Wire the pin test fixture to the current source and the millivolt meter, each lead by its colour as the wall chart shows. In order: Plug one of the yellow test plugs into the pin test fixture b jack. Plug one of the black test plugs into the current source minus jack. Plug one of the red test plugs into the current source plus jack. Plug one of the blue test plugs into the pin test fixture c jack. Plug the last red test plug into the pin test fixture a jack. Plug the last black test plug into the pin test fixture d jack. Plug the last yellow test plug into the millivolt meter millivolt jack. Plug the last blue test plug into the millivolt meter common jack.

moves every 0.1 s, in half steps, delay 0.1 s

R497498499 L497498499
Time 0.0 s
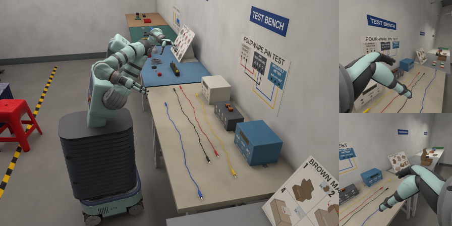C532 R469638521570562535552489415080t513490603i518589604m503590605e466608581 L499635647498560420408530525080t513510603i518411604m503411605e443671723

R496492497e520506490 L496492497
R491478496501500497500e536500470 L494476497e488472502
R482460491502500495500e517474471 L493462495501500497500e477450503
R469442487503500492500e485448483 L491450496e474440498
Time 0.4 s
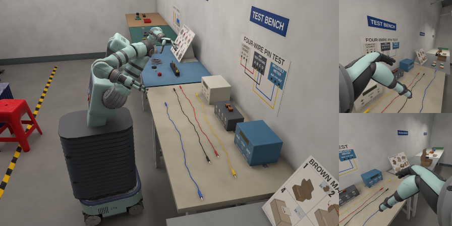C532 R468635520571561535552489415080t513490603i518589604m503590605e469608578 L499632647498560420408530525080t513510603i518411604m503411605e442668724

R460430487504500491500e466436491 L490442498e478436493
R460428489503500492500e465438493 L496446500e482440491
R470436491503500492500e471444492 L500454500e485446492
R478444491503500494500e476448492 L504460500e486452491
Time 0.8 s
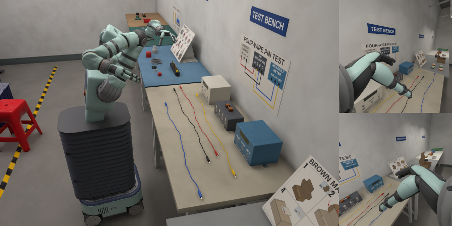C532 R460620518575556536551487415080t513490603i518589604m503590605e461594574 L497620647499560420408531525080t513510603i518411604m503411605e436653723

R478450491502500495500e477450494 L504462498e486454491
R478452491502500495500e477450494 L499462498e487456493
R475450491502500495500e477450494 L497460499e487456493
R473448491501500493500e476450492 L499458498e489452492
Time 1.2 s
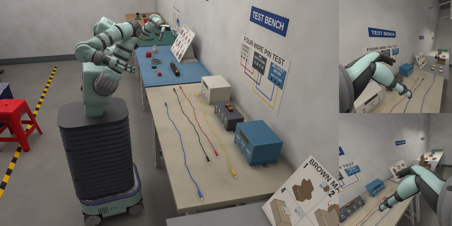C532 R455608516577552537550486415080t513490603i518589604m503590605e455581572 L498611647499560420408531525080t513510603i518411604m503411605e433643721

R476450492502500495500e478452493 L500462500e491456491
R480454492503500496500e483454493 L503468501e489458492
R486464494501500497500e487456493 L504474500501500502500e488462495
R491480496501500497500e493472495 Le494476497
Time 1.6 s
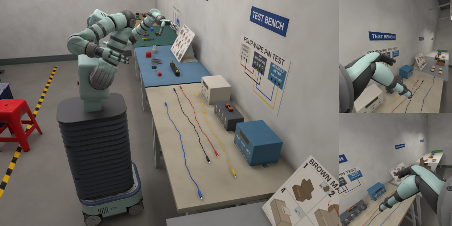C532 R451598515579548538550485414080t513490603i518589604m503590605e449570570 L499604647498560420408531525080t513510603i518411604m503411605e430632720

L502498499
hold
hold
R497496499
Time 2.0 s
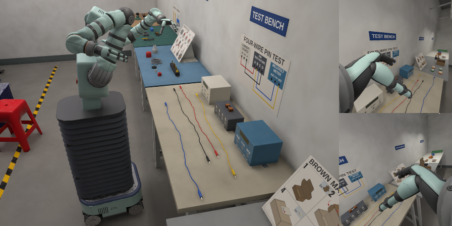C532 R450597515579548538550485414080t513490603i518589604m503590605e448566570 L500604647498560420408530525080t513510603i518411604m503411605e430630719

hold
Rm500499500
Ri498500500m500487500
Ri497500500m500460488
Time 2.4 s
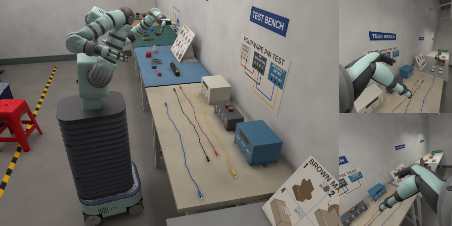C532 R450597515579548538550485414080t513490603i518589604m503589605e448566570 L499603647498560420408530525080t513510603i518411604m503411605e430629719

Ri496500500m501453471
Rm502463460
Ri498500500m502483468
hold
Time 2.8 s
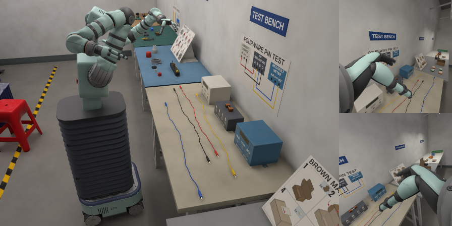C532 R450597515579548538550485414062t513490603i514589604m505539573e448566570 L500603647498560420408530525080t513510603i518411604m503411605e430629719

hold
Rm500499498
L497496499498500501500
Rm500500499 L496496500494500505500
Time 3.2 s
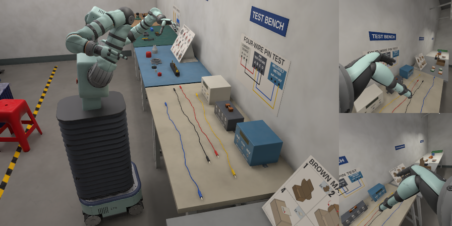C532 R450597515579548538550485414060t513489603i513589604m505537563e448566570 L499603647498560420408530525080t513510603i518411604m503411605e430629719

L491494500484498513500
L486490503474498520500e490512507
L483488507463498528500e482516514
L480484513452496538500e481524515
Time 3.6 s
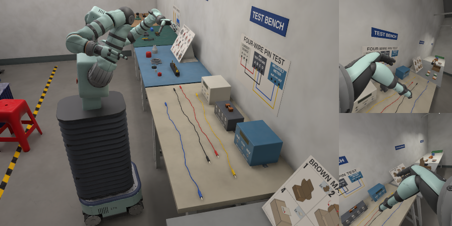C532 R450597515579548538550485414061t513489603i513589604m505537562e448566569 L497601648492546412404522520080t513510603i518411604m503411605e428631720

L478482518443498547500e475532517
L478476527434500555500e470532520
L479476538426500565500e464538521
L480474549418502576500e459538521
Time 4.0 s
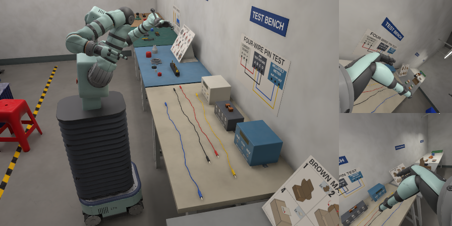C532 R450597515579548538550485414061t513489603i513589604m505537562e448566570 L493596653485497401402490515080t513510603i518411604m503411605e422637725

L483476558410506583500e450538521
L489484571404510588500e448538520
L494494580398516595500e442536519
L499508586392520601500
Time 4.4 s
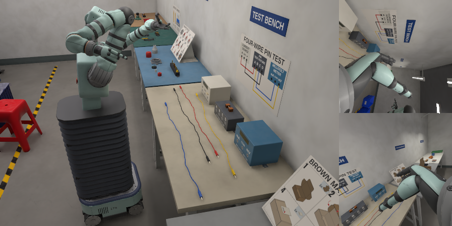C532 R450597515579548538550485414061t513489603i513589604m505537562e448566569 L491590669507430429425449543080t513510603i518411604m503411605e411645730

L504522590388522601500
L505542588382526602500
L503562580377528602500
L499578568374528601500
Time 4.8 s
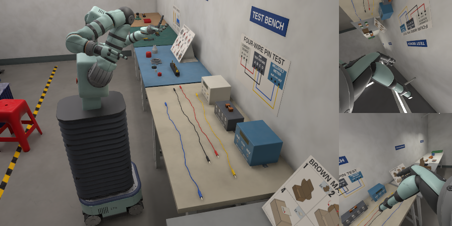C532 R450597515579548538550485414061t513489603i513589604m505537562e448566570 L494598691565425494476471593080t513510603i518411604m503410605e397651734

L494590553373526598500
L485598537372522596500
L478602523373518590500
L471602508374512588500e448492500
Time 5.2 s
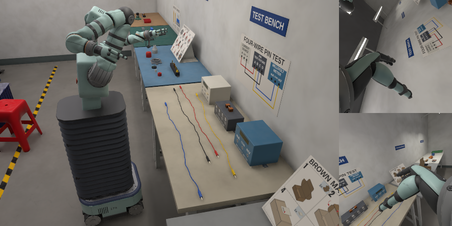C532 R450597515579548538550485414061t513489603i513589604m505537562e448566570 L494622703599502517485553583080t513510603i518411604m503410605e381651735

L461598495379506583500e450484499
L456592485386498579500e452482498
L453584479393494576500e462474497
L452574473404490570500e465474498
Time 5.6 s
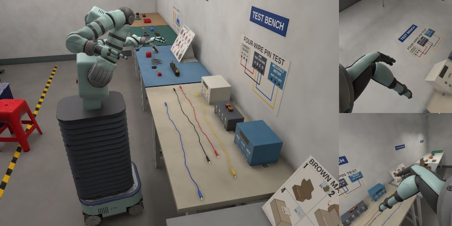C532 R450596515579548538550485414061t513489603i513589604m505537562e448566570 L484646701576563482440578517080t513510603i518411604m503410605e370649735

L452564468414486565500e470478498
L453552470425484559500e476476497
L458544472436484551500e483474498
L464536474449486545500e484478499
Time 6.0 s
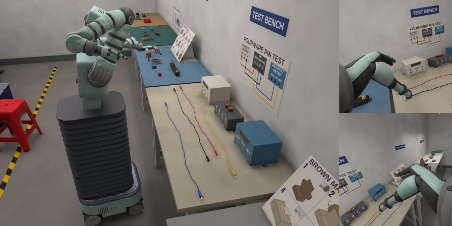C532 R450596515579548538550485414061t513489603i513589604m505537562e448566570 L473661694547569445412536470080t513510603i518411604m503410605e363645734

L468528478460488536500e492484497
L477516485471490526500e490488498
L485510488482494518500e496496500
L492502493493498508500e500498500
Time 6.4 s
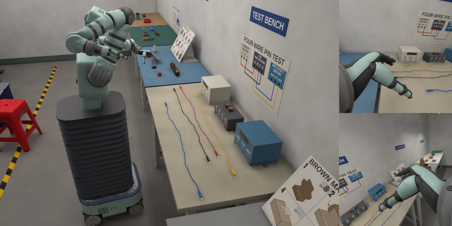C532 R450596515579548538550485414061t513489603i513589604m505537562e448566570 L467667690536562430410503457080t513510603i518411604m503410605e360641734

hold
L499496498500500500500
hold
L498496496
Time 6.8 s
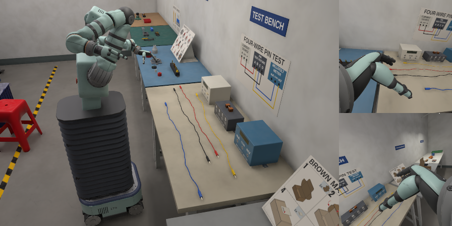C532 R450597515579548538550485414061t513489603i513589604m505537562e448566570 L466667690534561429410500456080t513510603i518411604m503410605e360641734

hold
R497500495497502504500
R495504491495504507500
R495508487490508512500
R493510483485512519500
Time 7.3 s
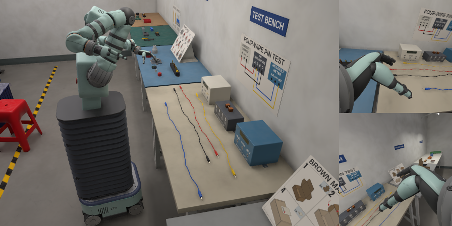C532 R450597514579551536549485414061t513489603i513589604m505537562e450567569 L466667690535561429410500456080t513510603i518411604m503410605e360641734

R490512480482514527500
R484514479479516533500
R480512474475520538500
R475510473471522544500
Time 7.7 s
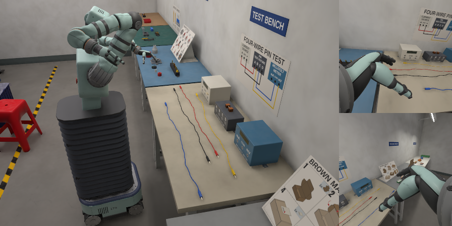C532 R447601510569569520543482411061t513489603i513589604m505537562e459572567 L466667690535561429410500456080t513510603i518411604m503410605e360641734

R469508475468524551500
R463500476466528556500
R457490482463530564500
R453478488461532572500
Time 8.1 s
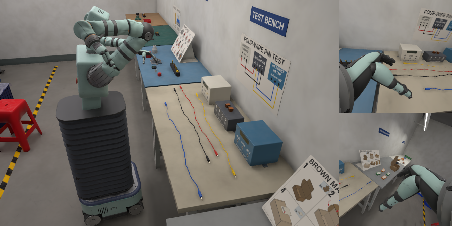C532 R440603504538592489534475409061t513489603i513589604m505537562e474585562 L466667690535561429410500456080t513510603i518411604m503410605e360641734

R454464499461536577500
R459450512459540582500
R468436530457544587500
R483424549456548593500
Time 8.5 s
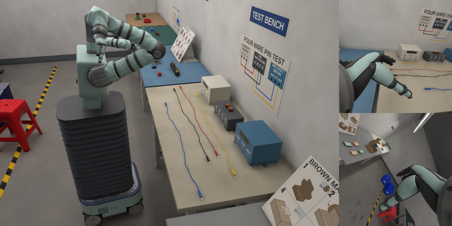C532 R428595504475587458526465410061t513489603i513589604m505537562e487606552 L466667690535561429410500456080t513510603i518411604m503410605e360641734

R505418571455552595500
R535418594452558599500
R569428615450562598500
R605452633447566597500
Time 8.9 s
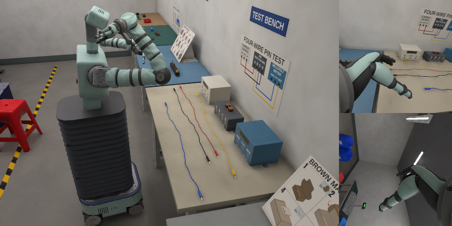C532 R428576521412527461522451415061t513489603i513589604m505537562e492633536 L466667690535561429410500456080t513510603i518411604m503410605e360641734

R638486645442568597500
R668532647437570596500e439600394
R689590643429572593500
R698658639415572592500
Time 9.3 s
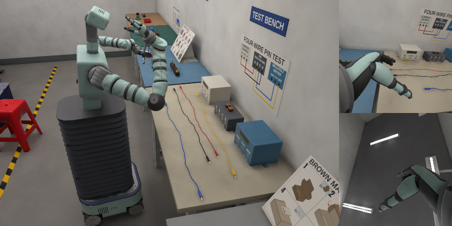C532 R459571554415451516525434429061t513489603i513589604m505537562e482657516 L466667690534561429410500456080t513510603i518411604m503410605e359641734

R688724641396564590500e409554412
R641738641388538576500e436532445
R579696635398510560500e475512482
R537644627412494548500e505498504
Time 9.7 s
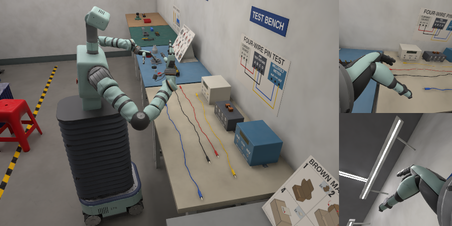C532 R500615587473452584552420471061t513489603i513589604m505537562e465670499 L466667689534562429410500456080t513510603i518411604m503410605e359641734

R515610616423488542500e524492519
R503592602429490537500e531488525
R499586586434494534500
R500582570438500532500
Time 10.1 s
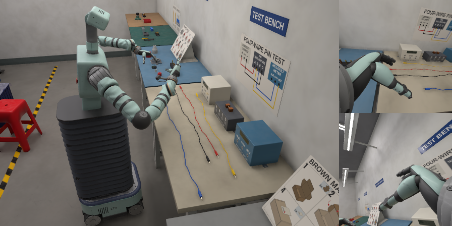C532 R506645614476500597577439519061t513489603i513589604m505537562e468670502 L466667690534562429410500456080t513510603i518411604m503410605e360641734

R499580555439504530500e531482534
R498574539441508526500e532474531
R502568526446514521500e529478530
R505562513450516517500e526482529
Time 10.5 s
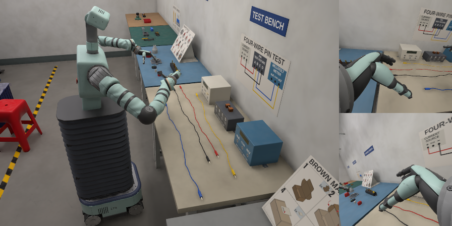C532 R506666626474536589589473537061t513489603i513589604m505537562e474667509 L466667690534562429410500456080t513510603i518411604m503410605e360641734

R508554503454518511500e524482528
R509546495456520507500e523482527
R510538488462520504500
R511530486467518501500
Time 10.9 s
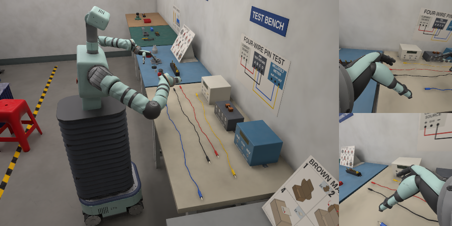C532 R509681627480563575595495530061t513489603i513589604m505537562e479664515 L466667690535562429410500456080t513510603i518411604m503410605e360641734

R511522486470518500500
R510516484474518498500
R510510484478514498500
R509506486483512498500
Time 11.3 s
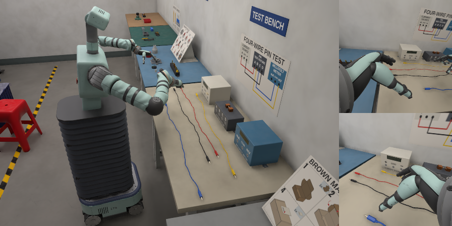C532 R512687624489578561599501517061t513489603i513589604m505537562e482661519 L466667690535562429410500456080t513510603i518411604m503410605e360641734

R505504488487510496500
R503502492491506496500
R502498495
R500496496498502501500
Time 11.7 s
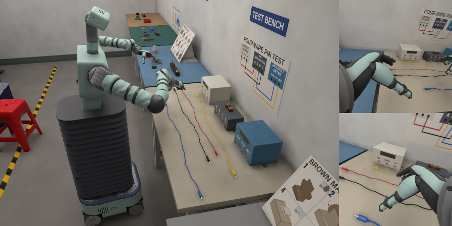C532 R513689621495584553600500509061t513489603i513589604m505537562e484660521 L466667690535561429410500456080t513510603i518411604m503410605e360641734

hold
R499498498500500500500
hold
hold
B503505498
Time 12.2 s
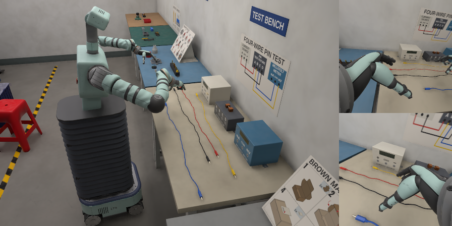C532 R514689621495585553600500509061t513489603i513589604m505537562e484659522 L466667690535561429410500456080t513510603i518411604m503410605e360641734

B508515495
B515527491
B521537488
B526545485
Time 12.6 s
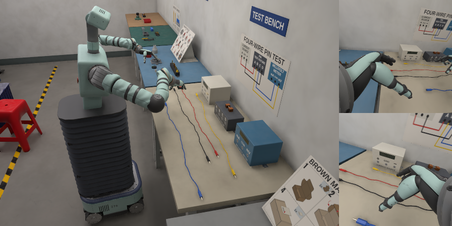C532 R515689624496584553600500507061t513489603i513589604m505537562e484659527 L469666693534562429409500458080t513510603i518411604m503410605e363641741

B529550483
B530552482
B528550483
B526545485
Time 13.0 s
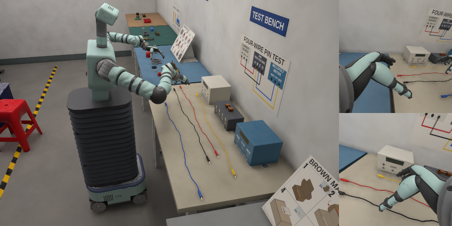C532 R523689644499585553600500502061t513489603i513589604m505537562e486659546 L480667716530561427407500462080t513510603i518411604m503410605e376641766

B522538487
R496496493 B516529490
B510518494
hold
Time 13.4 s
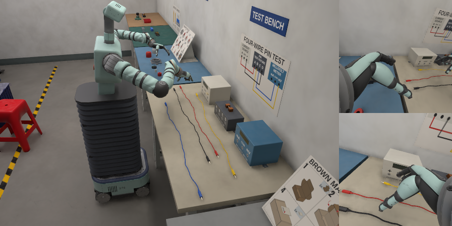C532 R529689658501585553600501498061t513489603i513589604m505537562e488659561 L489668731527561426406500466080t513510603i518411604m503410605e387641786

hold
R506508495496498500500t500501500i500499500 B500500500
R521524505488494499500
R536540517485492501500t500507502i500493502m500500499
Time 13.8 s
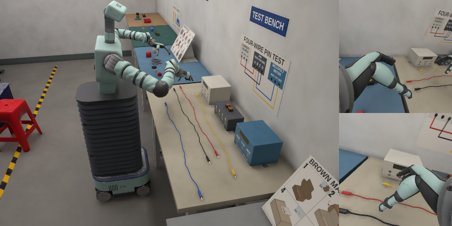C532 R530690658501586552600500498060t513490603i513589604m505537562e489659563 L489667731527562426406500466080t513510603i518411604m503410605e388641788

R543552518483492502500t500504501i500497501m499500500
R545560513484492499500m500500501
R545564508486494498500m500500501
R539562505487494500500
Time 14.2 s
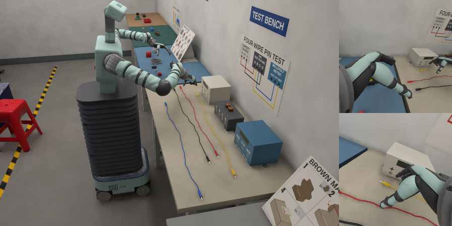C532 R539702661497591541600502505053t513494605i513584605m505537562e492662571 L490667733526561426406500466080t513510603i518411604m503410605e388641788

R531554504488494499500
R520540503490496498500
R510526502
R503514501497500499500
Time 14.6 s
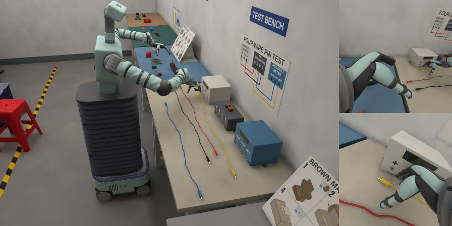C532 R546715662495595532600503509053t513495604i513584605m505537563e493666579 L490667732526562426406500466080t513510603i518411604m503410605e388641788

R501504497
hold
hold
hold
hold
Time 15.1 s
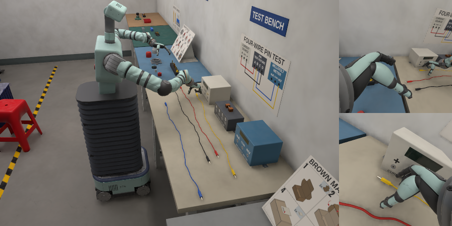C532 R547717663495595531600503509053t513495604i513584605m505537563e492666580 L490667732526561426406500466080t513510603i518411604m503410605e388641788

hold
R496494497
hold
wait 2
R499504507501498502500t500504498i500495497
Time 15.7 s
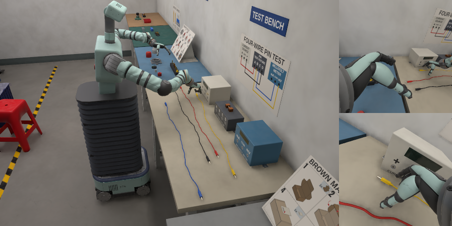C532 R547716663495595531600503509053t513495604i513584605m505537563e492666580 L490667732526561426406500466080t513510603i518411604m503410605e388641788

R501510515500498504500t500505497
R502516517500498504500t500506495i500494495
R503518514500496504500t500505494i500495494
R501520511498496505500t500505493i500495494
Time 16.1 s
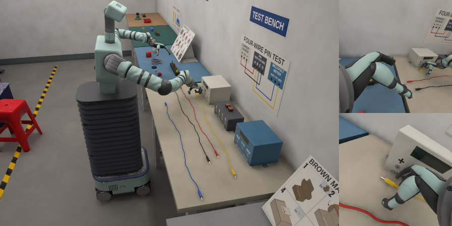C532 R547720666491595531599506510044t513501601i513577601m505537563e493667583 L490667732526561426406500466080t513510603i518411604m503410605e388641788

R499520507498498505500t499505493i499496494
R498518505501498506500t499505493i499496494
R499512503501498506500t500505495i500496495
R498508501500500504500t500505497i500496497
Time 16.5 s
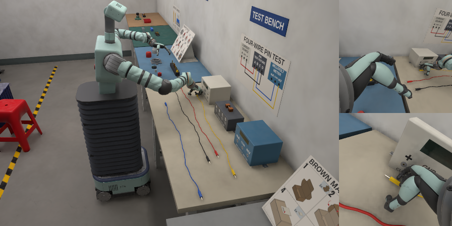C532 R547724668486594530599510512034t512507593i513570594m505537563e493669587 L490667732526561426406500466080t513510603i518411604m503410605e388641788

R499506498499500503500t501505498i501496498
R499504498497500504500t500504499i500496499
R499502498498500505500t501506499i501495500e504492507
Rt500504500i500496501
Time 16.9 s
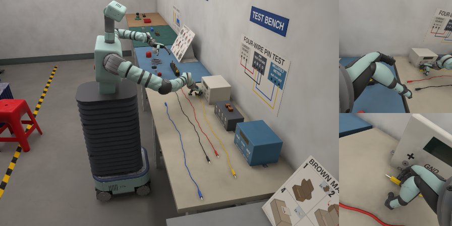C532 R547725668484594529598513512025t513513590i513565591m505537563e493669589 L490667732526561426406500466080t513510603i518411604m503410605e389641788

R498500496500500504500i500501501
R496500497t500502501
Rt501502500
R496502497501500497500t501502500
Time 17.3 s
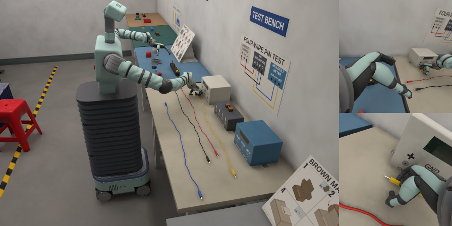C532 R547725668482594529598515512021t513517591i514564591m505537563e493668589 L490667732526561426406500466080t513510603i518411604m503410605e388641788

R498504496501500493500t501503500
R498504496502500490500t500503500
R496504497502500490500t500503500
R496504497502500490500
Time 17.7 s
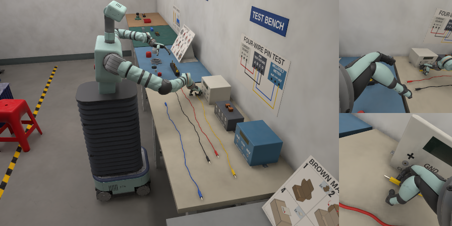C532 R547726668488595530599508512018t514520591i514564591m505537563e493669588 L489667732526561426406500466080t513510603i518411604m503410605e388641788

R497504499502500490500
Rt500501500
Rt500499500i499501501
Rt500500499i500497500m500500499
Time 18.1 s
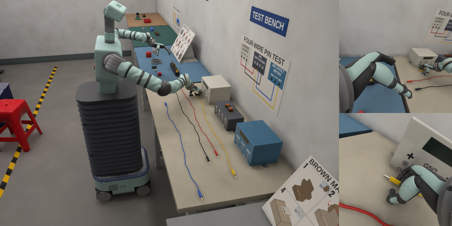C532 R547726668494595531599503513016t514521591i514564590m505537563e492670587 L489667732526561426406500466080t513510603i518411604m503410605e389641788

Rt501505498i501492499m500500497
Rt501511496i502487497
Rt501511496i502488496m500500497
R496498497t501510497i502490497m500500497
Rt501507498
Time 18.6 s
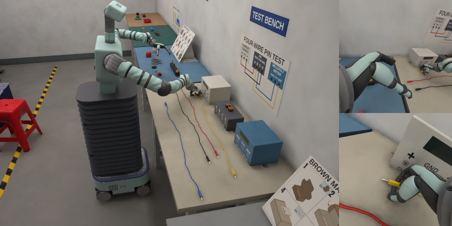C532 R548727668493595531599503513003t515529587i515553588m505537559e492671587 L490667732526561426406500466080t513510603i518411604m503410605e388641788

Rt500503500i500498501m500500497
Rt500501500i499499502
R498490496m500500498
R497472490t500502499i500497500m500500498
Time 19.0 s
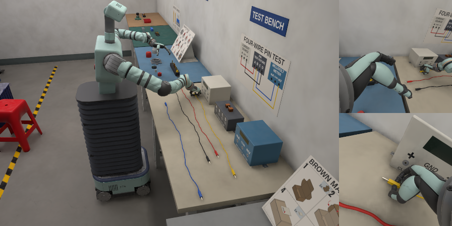C532 R547727668493595531599503513001t515531588i515552589m505537556e492670587 L490667732526561426406500466080t513510603i518411604m503410605e388641788

R497456481501506502500t500504499i500496499m500500498
R497454468503520505500i501496499
R495458455504530507500m500501498
R494464445505534509500t501506498i501495498e498484461
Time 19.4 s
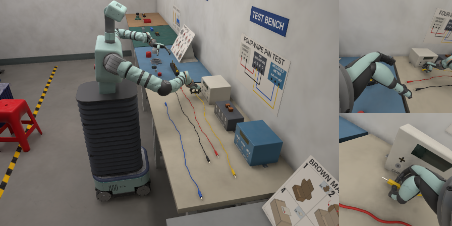C532 R547719664494594532600505505001t515531589i515551590m505537554e492668582 L490667732526561426406500466080t513510603i518411604m503410605e388641788

R495470435505536509500t501507497i501494498e496482457
R495476429505536509500t501508496i501492497
R495482426506536511500t501509495i501491496
R497486425506536511500t502510494i502490495
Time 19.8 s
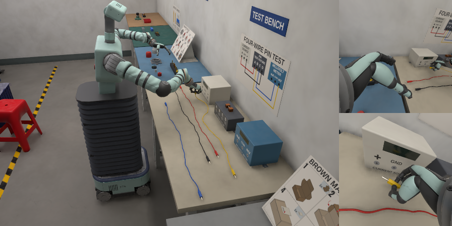C532 R546713651497593537597511479000t515532589i515551590m505538552e491665572 L490667732526561426406500466080t513510603i518411604m503410605e388641788

R496492423506536511500t502511494
R497494420506536511500t501512494i502489495
R499496420503536510500t501512494
R499496420503536510500
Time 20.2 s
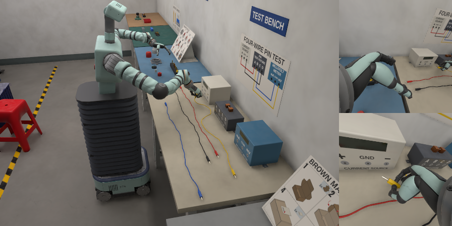C532 R546711632502591542584522451000t515532589i516550590m505538552e486662559 L490667732526561426406500466080t513510603i518411604m503410605e388641788

R501500419506536511500t502511494i502490495
R502500420506536511500t501507497i501493497
R502502422505536509500t501505498i501496498e486480469
R505504423505536509500
